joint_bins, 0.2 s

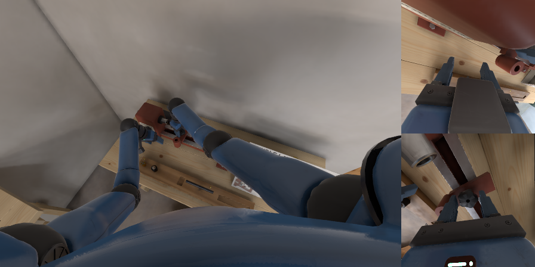R joints -25 42 35 0 -77 164, 598 28 899, 0 0 -100, 66 -75 0, 51. L joints 4 17 72 18 -83 -20, 563 178 880, 12 -30 -95, -27 -93 26, 64. Torso joints 808. Base. Camera 96 -9 1718, 50 -7 -86, -14 -99 0

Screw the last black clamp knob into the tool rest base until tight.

128 128 129 128 127 55 138 128 128 128 128 128 128 173 128 128 128 128
